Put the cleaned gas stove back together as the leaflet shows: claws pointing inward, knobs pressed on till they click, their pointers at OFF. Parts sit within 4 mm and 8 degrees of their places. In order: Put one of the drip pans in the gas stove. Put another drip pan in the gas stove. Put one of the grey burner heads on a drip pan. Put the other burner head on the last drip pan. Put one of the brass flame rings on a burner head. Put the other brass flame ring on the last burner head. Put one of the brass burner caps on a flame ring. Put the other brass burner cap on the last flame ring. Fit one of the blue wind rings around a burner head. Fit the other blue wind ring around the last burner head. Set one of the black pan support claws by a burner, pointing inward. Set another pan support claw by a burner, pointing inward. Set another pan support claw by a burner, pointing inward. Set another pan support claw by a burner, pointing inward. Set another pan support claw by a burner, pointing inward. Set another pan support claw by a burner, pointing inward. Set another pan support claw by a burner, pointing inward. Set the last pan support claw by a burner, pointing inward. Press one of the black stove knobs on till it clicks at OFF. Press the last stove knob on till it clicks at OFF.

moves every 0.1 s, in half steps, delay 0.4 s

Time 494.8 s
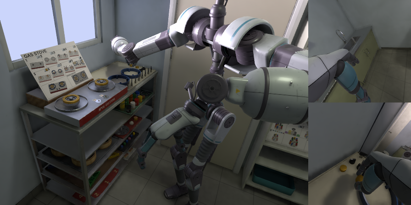C530 R452671720505599513600497491024t521535653i531577655m505581655e465612612 L517616370500600500590500544119t522514652i530370654m506370654e654552362

R465488392499464498500
R464486391499466498500
R462486392500466500500
R462486392500464500500
R464488391500464497500
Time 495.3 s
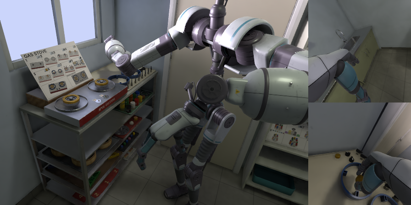C530 R442664692500599515597496524024t522535653i531577655m505581654e461622575 L517616369500600500590500544119t522514652i530370654m506370654e654552362

R464486393500464497500
R464486393500466500500
R464486393500466500500e555532425
R464486393500464500500e577562456
R464488393499464498500e586576483
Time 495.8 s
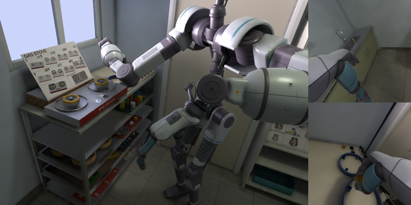C530 R432660663496599514584496554024t522535653i531577655m505581654e467627544 L517616369500600500590500544119t522514652i530370654m506370654e654552362

R462486395497464500500e581570499
R462486395498464501500e577566513
R464486393498464501500e570562526
R462486392497464500500e560556539
R462486395497464500500e548548551
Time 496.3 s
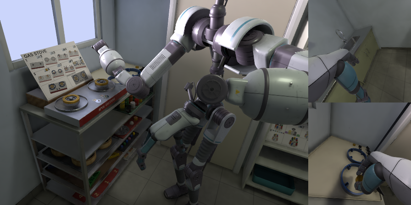C530 R422656634492599512562495578024t522535653i531577655m505581654e484638527 L517616369500600500590500544119t522514652i530370654m506370654e654552362

R460486396497464500500e539540558
R462486395497464500500e526530558
R462486395496464501500e515520544
R462486395496464501500e506508521
R462486395497464500500e501500504
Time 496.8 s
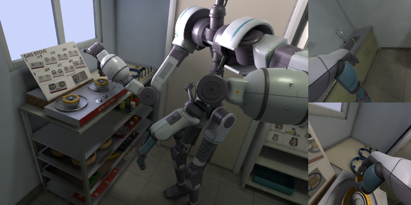C530 R412653605489599509533495594024t522535653i531577655m505581654e502653534 L517616369500600500590500544119t522514652i530370654m506370654e654552362

R462486395498464501500e497496490
R460486396498464501500e492496493
R460486396497464500500e488492492
R460484396497466500500e486488483
R459484394498464501500e484488490
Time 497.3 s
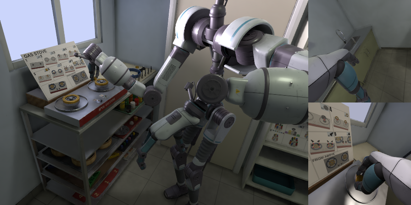C530 R402649577487599504501496600024t522535653i531577655m505581654e506658543 L517616369500600500590500544119t522514652i530370654m506370654e654552362

R459488394498464501500e483488491
R460494396498464501500e485486484
R462502398498466501500e482488497
R464516411498470501500t503518495i498489496m501493497e481494518
R471528431498476501500e490500516
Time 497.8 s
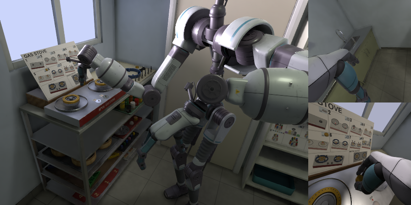C530 R392645548486599499468496595024t522535653i531577655m505581654e504656539 L517616369500600500590500544119t522514652i530370654m506370654e654552362

R482534461498484501500
R492528483
R496518498498498501500
R498510501
hold
